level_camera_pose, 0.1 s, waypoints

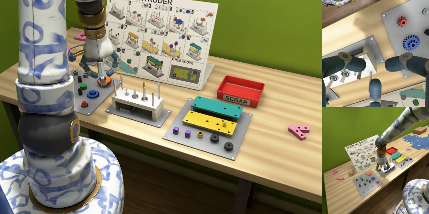R -187 576 881, 2 100 2, -21 -1 98, 31, tips 0 -23 132, 20 12 133, -20 12 133. Base. Camera 694, -1 62 79, 100 1 0
R453644470502600502479499598031t500500500i500500500m500500500 B500500500

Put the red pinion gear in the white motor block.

R439655473502600503481497598030i500501500m500500499
